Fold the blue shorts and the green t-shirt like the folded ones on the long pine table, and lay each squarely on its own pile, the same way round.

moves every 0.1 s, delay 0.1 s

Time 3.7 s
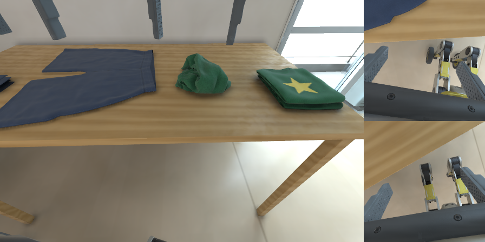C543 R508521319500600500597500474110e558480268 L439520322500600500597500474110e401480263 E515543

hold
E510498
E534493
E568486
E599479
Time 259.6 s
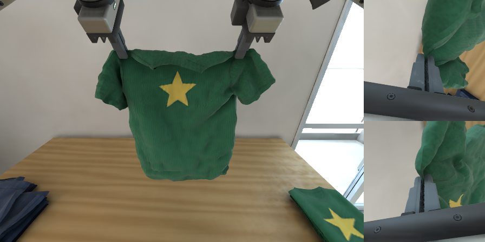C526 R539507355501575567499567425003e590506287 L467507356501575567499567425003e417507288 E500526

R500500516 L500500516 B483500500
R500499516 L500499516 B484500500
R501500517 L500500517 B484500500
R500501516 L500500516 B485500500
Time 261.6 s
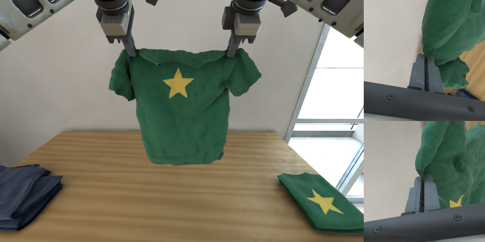C526 R540507374501575567499567425003e579506292 L467507375501574567499567426003e428507293 E500526

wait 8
E500505
E500526
E500557
E500585
E500596
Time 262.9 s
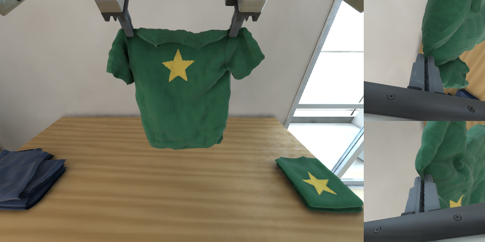C534 R540504375501575567499567425003e579503292 L467504375501574567499567426003e428504293 E500534

E500585
E500556
hold
hold
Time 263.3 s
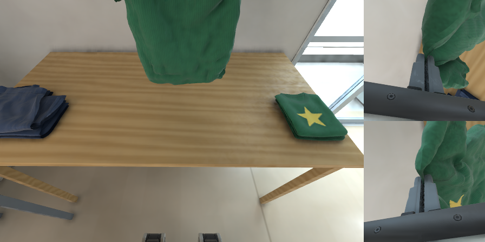C553 R540497378501575567499567425003e579495296 L467497379501574567499567426003e428496296 E500553

hold
hold
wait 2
R500504517504500500500 L500504517504500500500
R501507534509500500500 L500507535509500500500
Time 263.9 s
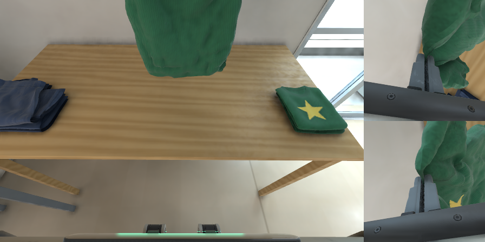C554 R540496378501575567499567425003e579495296 L467496379501574567499567426003e428496297 E500554

R501511543511500500500 L500511544510500500500
R501511542511500500500 L500510542510500500500
R501510538510500500500 L500510537511500500500
R501513534510500499500 L499514534510500500500
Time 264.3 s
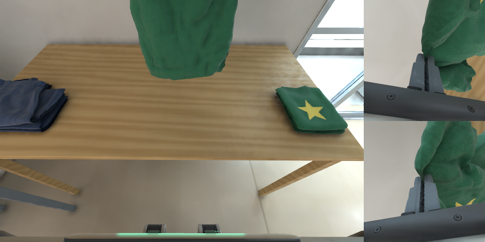C554 R540500394501565576499576435003e574499299 L467500395501565576499576435003e434500300 E500554

R500522532509500499500 L499522532508500500500
R501529529507500500500 L500529529506500500500
R500532520504500500500 L501532520505500500500
R500533509502500500500 L501532509
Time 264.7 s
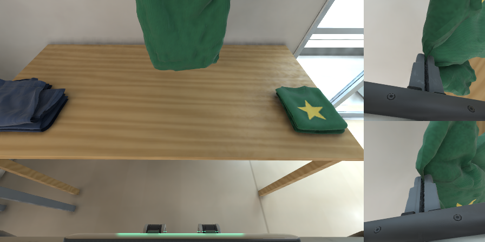C554 R540509408501556583499583444003e570505302 L467509409501556583499583444003e438507303 E500554

R500532496500500500500 L500532496500500500500e480515500
R500532485498500500500 L500532486498500500500
R501531476497500500500 L499532476497500500500
R500532471496500500500 L499531471496500500500
